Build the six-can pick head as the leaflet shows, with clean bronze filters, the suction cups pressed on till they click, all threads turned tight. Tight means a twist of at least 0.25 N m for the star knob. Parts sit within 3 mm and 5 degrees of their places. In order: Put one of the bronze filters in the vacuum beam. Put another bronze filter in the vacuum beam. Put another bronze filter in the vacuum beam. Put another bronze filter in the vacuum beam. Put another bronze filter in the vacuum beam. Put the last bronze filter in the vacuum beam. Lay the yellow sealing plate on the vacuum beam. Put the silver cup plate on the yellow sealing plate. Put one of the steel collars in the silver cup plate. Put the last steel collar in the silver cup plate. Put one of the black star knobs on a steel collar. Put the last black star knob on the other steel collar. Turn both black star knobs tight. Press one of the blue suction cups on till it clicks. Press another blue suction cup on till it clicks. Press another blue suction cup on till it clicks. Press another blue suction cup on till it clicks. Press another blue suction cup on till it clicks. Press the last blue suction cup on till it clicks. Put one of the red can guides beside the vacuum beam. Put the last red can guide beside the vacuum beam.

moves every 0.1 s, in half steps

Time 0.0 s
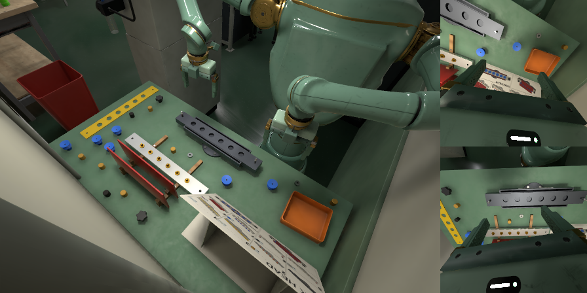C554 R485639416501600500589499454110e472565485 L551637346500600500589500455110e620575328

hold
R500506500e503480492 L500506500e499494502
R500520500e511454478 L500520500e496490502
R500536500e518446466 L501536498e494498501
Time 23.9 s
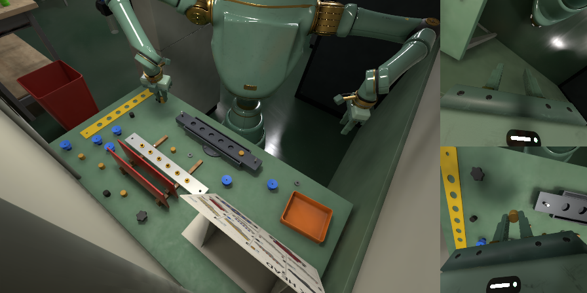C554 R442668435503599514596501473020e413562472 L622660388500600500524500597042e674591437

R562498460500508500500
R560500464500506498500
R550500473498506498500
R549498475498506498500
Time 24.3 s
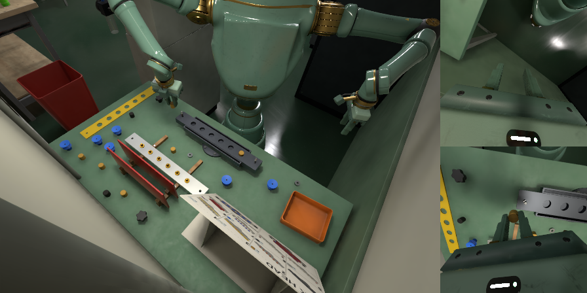C554 R454668428503599513595501468020e418560458 L622660388500600500524500597042e674591437

R558498472498508498500e523506451
R564500470500508498500e517516453
R558500472500508498500e514520459
R551502477e518516461
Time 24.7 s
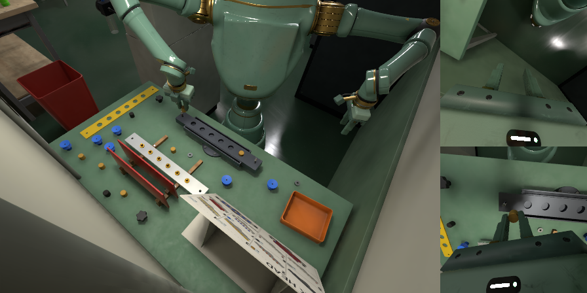C554 R466668422505599513593501463020e423562447 L622660388500600500524500597042e674591437

R545508481498506500500e520516461
R541524483e514532461
R533544484500504498500e512544459
R521554491e514544461
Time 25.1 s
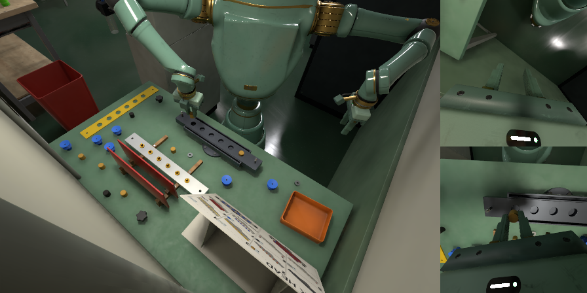C554 R474674418505599513592501460020e427568438 L622660388500600500524500597042e674592437

R510548495e508534473
R502532500498500500500
R500514500
hold
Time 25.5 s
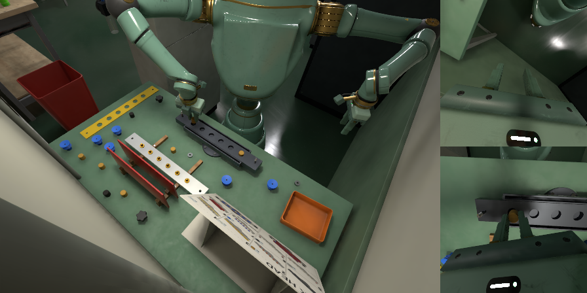C554 R475680418505599513592500460020e428573434 L622660388500600500524500597042e674592437

hold
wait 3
R498504502
R496508502
R496510502
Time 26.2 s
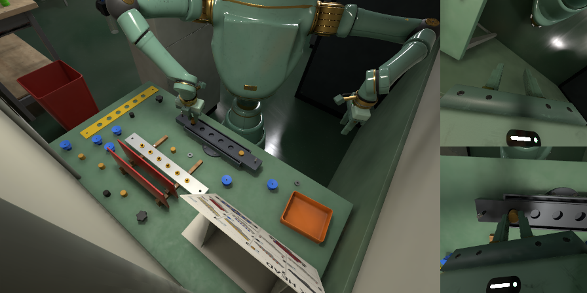C554 R474681418505599513592500460020e428573434 L622660388500600500524500597042e674592437

R496508502
R496508502
R498508502
R500510500
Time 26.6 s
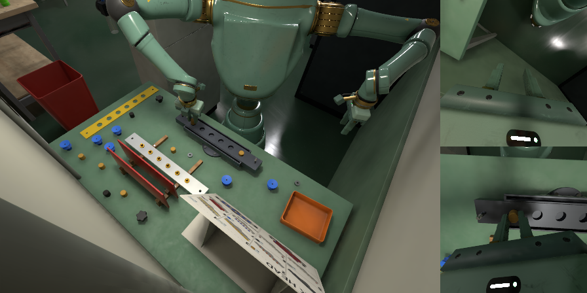C554 R474683418505599513592500460020e428575434 L622660388500600500524500597042e674592437

R500510500
R500510500
R500510500
R500510500
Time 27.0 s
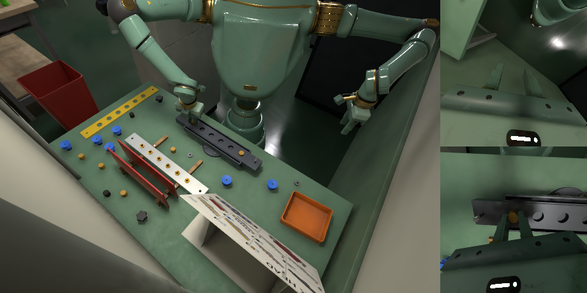C554 R474686418505599513592500460020e428576433 L622660388500600500524500597042e674592437

R500508502
R500504502
R500500500
hold
hold
R500500502
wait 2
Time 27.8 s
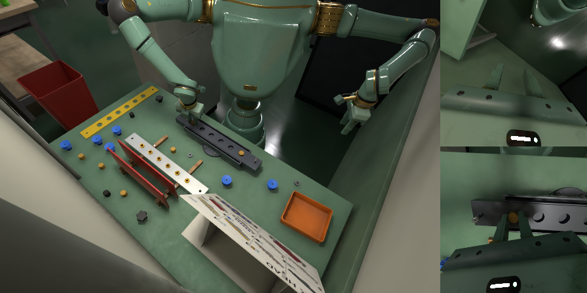C554 R474686418505599513592500460020e429577432 L622660388500600500524500597042e674592437

R500500500500500500522
hold
hold
R500498502
hold
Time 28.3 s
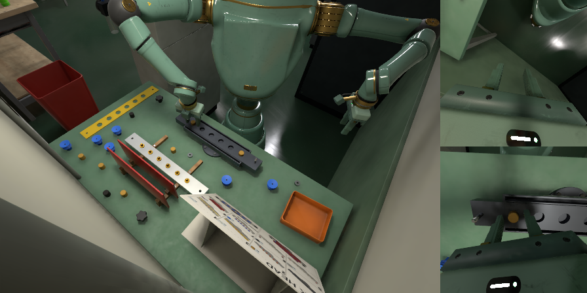C554 R474687418505599513592500460042e429577432 L622660388500600500524500597042e674592437

R498488502
R498476500
R484472501
R466476504
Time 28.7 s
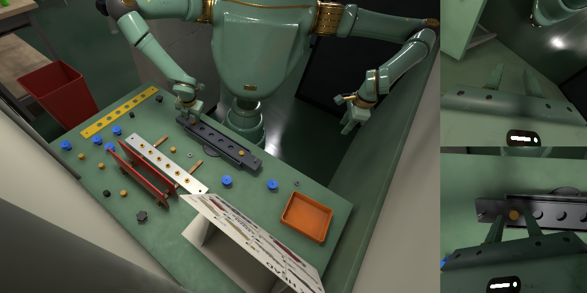C554 R473683418505599513592500460042e427574435 L622660388500600500524500597042e674592437

R454484505
R450494503
R436496504496500502500
R414496503490500505500e450506573
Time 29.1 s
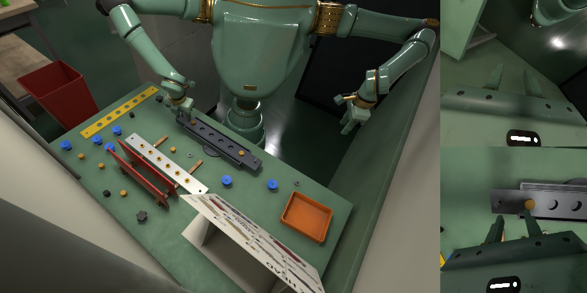C554 R462681419505599512592500460042e420573444 L622660388500600500524500597042e674592437

R400496504488500505500e443512592
R396496506486500507500
R414496503488500507500
R438498502490500507500
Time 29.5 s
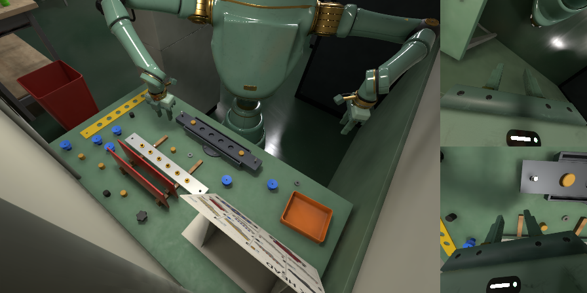C554 R442680420502600502592499460042e410576462 L622659388500600500524500597042e674592437

R466498500
R486498501
hold
hold
hold
